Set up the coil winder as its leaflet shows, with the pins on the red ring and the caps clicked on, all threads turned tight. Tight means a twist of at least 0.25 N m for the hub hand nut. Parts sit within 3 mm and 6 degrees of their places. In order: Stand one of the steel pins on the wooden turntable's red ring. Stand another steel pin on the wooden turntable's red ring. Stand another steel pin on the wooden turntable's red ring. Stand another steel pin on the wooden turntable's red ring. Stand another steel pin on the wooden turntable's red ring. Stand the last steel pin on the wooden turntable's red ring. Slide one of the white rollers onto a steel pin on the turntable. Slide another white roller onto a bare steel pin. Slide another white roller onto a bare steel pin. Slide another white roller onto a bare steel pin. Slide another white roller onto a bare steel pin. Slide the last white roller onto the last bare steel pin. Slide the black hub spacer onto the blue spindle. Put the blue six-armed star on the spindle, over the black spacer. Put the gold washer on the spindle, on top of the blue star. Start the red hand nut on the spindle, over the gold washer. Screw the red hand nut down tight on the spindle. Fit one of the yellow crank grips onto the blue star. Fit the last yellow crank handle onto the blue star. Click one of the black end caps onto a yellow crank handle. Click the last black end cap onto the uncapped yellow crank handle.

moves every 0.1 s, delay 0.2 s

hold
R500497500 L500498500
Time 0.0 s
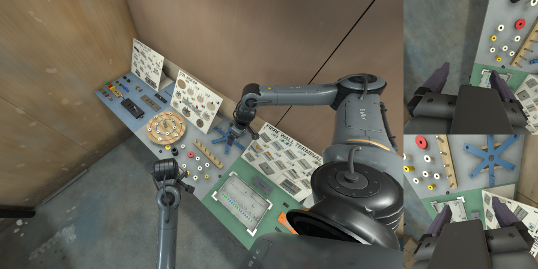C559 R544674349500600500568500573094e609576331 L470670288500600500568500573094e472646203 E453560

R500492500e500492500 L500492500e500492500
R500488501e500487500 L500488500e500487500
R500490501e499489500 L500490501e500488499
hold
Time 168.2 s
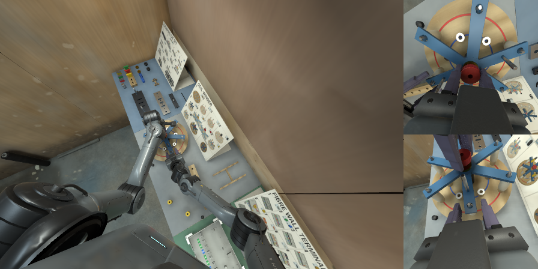C568 R458716312464564568589500546046e541639226 L444710337500600500520500598042e436650249 E529568

R500500500500500500460 L500500499500553500500
R500500500500500500460 L500500499500553500500
L500500499500553501500
R500499500500500500469 L500500499500553500500
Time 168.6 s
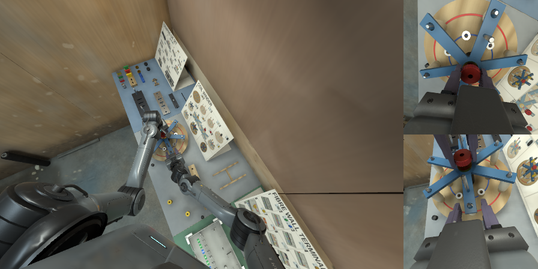C568 R458716312465564568589500546038e541639226 L444710337501600500585500552042e436650247 E529568

L500500499500553500500
R501500500 L500500499500553500500
R500500500 L500500499500553500500
L500500499500553501500
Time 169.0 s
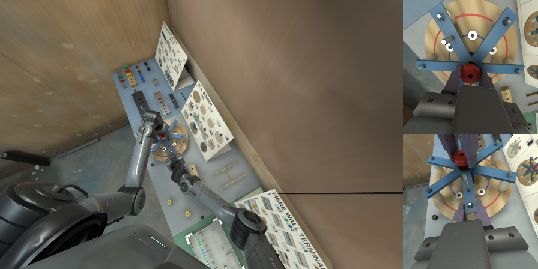C568 R458716312465564568589500546026e541639226 L445710337500600500596500473042e437650247 E529568

L500500499500553501500
L500500499500552500500
L500500499500552500500
L500500499500553501500
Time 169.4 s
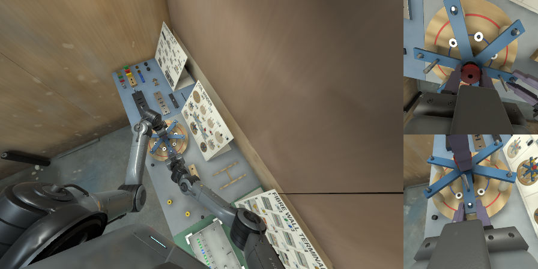C568 R458716312465564568589500546026e541639226 L445710337500600500547500412042e437650249 E529568

L500500499500553501500
L500500499500553500500e498498515
L500500499500553500500
L500500499500553500500e498499508
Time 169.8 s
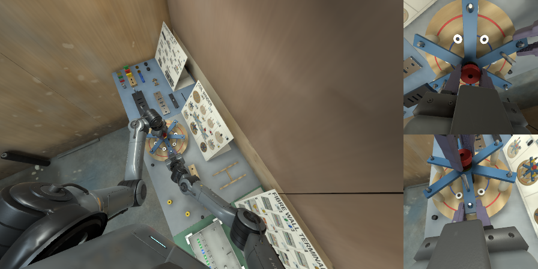C568 R458716312465564568589500546026e541639226 L445710337500600500468500405042e437650253 E529568

L500500500500553500500e499500500
L500500500500543500512
L500500500500521500500e500501498
L500500500500505500500
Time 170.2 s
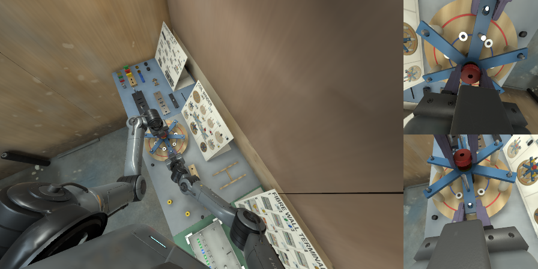C568 R458716312465564568589500546026e541638226 L445711337500600500410500457042e436649257 E529568

hold
hold
hold
L500500500501490500500
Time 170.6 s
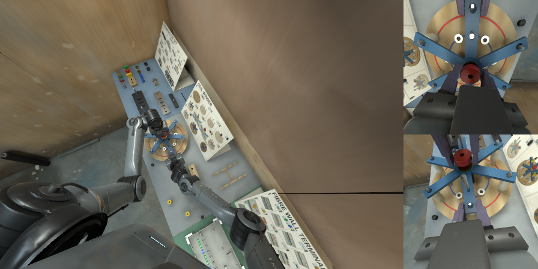C568 R458716312465564568589500546026e541639226 L445711337500600500406500467054e436649257 E529568

L500500500500470500500
L500500500500455500500
L500499500500450500500
L500500499500449500500
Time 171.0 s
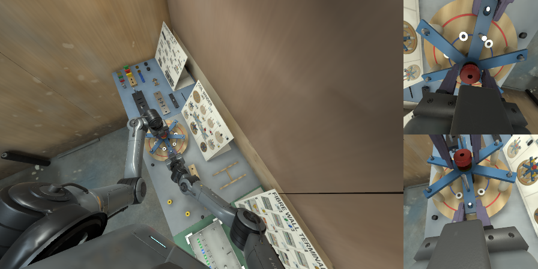C568 R458716312465564568589500546026e541639226 L445711337500600499420500440054e437650255 E529568

L501500500500450500500
L500500500500450500500
L500500501500450500500
L500500500500450501500
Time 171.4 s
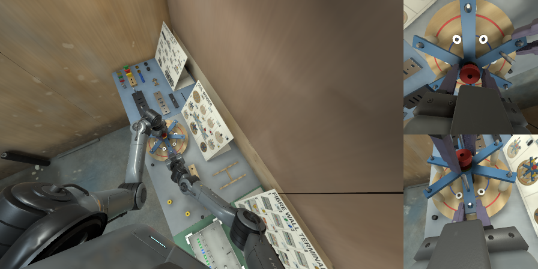C568 R458716312465564568589500546026e541639226 L445711336500600499485499401054e437650250 E529568

L500500500500450501500
L499500500501450500500
L500500501501450500500
L500500500500450500500
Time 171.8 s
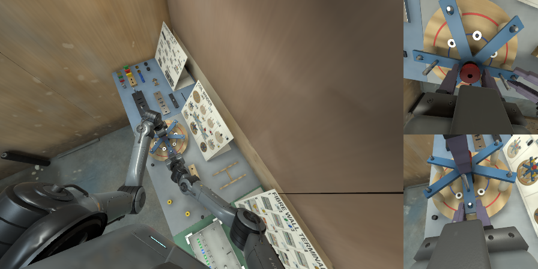C568 R458716312465564568589500546026e541639226 L445711337500600500559500419054e437650248 E529568

L500500500500450500500
L500500500500450500500
L500500500500450500500
L500500500500449500500
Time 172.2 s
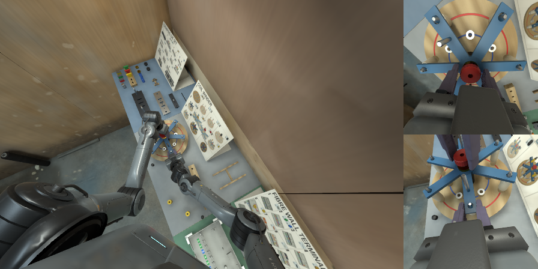C568 R458716312465564568589500546026e541639226 L445711337500600500599500484054e436651246 E529568

L500500500500449500500
L500500500500450500500
L500500500500450500500
L501500500500450500500
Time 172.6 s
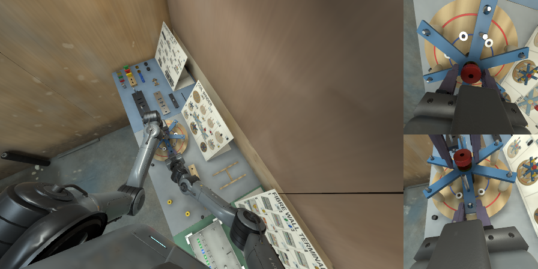C568 R458716312465564568589500546026e541639226 L444711337500600500581500558054e436650247 E529568

L500500501500450500500
L500500501500450500500
L500499500500450500500
L500500500500450500500
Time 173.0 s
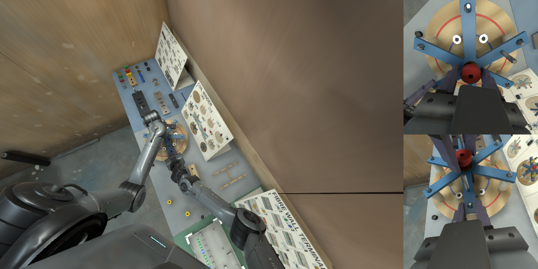C568 R458716312465564568589500546026e541639226 L444711337500600500517500599054e436650250 E529568

L500500500500450500500
L500500500500450500500
L500500500499450500500e500499507
L500500500499450500500e498500502
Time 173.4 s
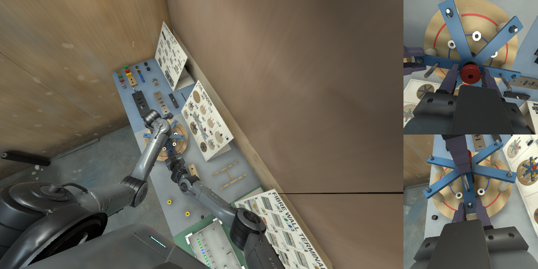C568 R458716312465564568589500546026e541639226 L444710337500600501443499582054e438649255 E529568

L500500500500450500500e498500500
L500500500500459500500
L500500500500479500500e499500499
hold
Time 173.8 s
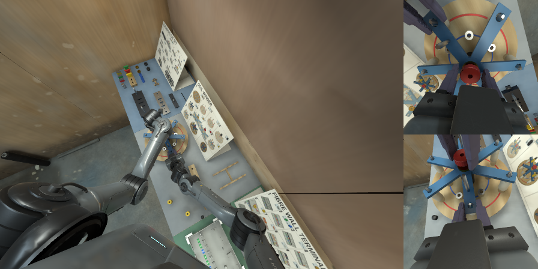C568 R458716312465564568589500546026e541639226 L445711337500600500402500521054e438649257 E529568

hold
L500500500500501500460
L500500500500500500460
L500500500500500500460
hold
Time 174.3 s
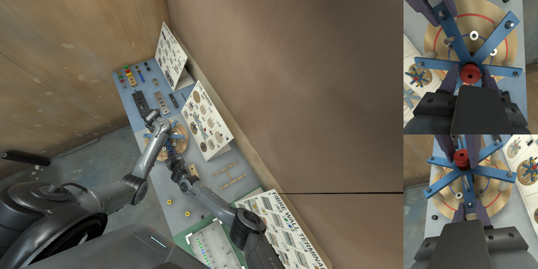C568 R458716312465564568589500546026e541639226 L444711337500600500401500511054e438649257 E529568

L500500500500500500490
L500500500500500500490
L500500500500500500490
hold
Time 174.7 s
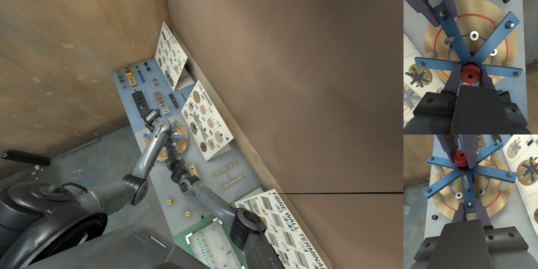C568 R458716312465564568589500546026e541639226 L445711337500600500401500511043e438649257 E529568

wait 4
L500500500500522500500
L500500500500544500500
L500500500500550500500
L500500500500551500500
L500500500500551500500
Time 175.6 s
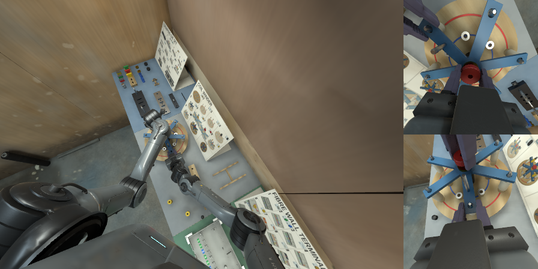C568 R458716312465564568589500546026e541638226 L444711337500600500414500550043e437650254 E529568

L500500500500551500500
L501500500500551500500
L501500500500551500500
L501500500500550500500
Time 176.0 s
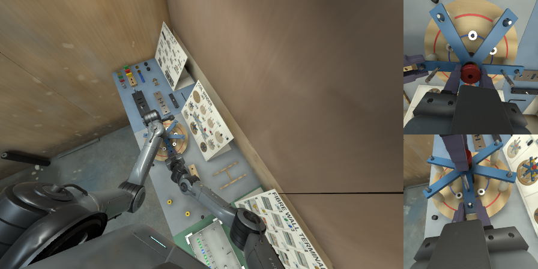C568 R458716312465564568589500546026e541639226 L444711337500600500475500597043e436650250 E529568

L501500499500550500500
L501500499500551500500
L501500499500551500500
L501500499500550500500
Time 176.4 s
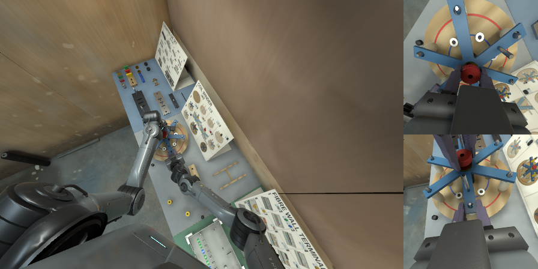C568 R458716312465564568589500546026e541639226 L444711337500600500550500587043e436650247 E529568

L501500499500550500500
L500500499500551500500
L500500499500550500500
L500500499500550500500
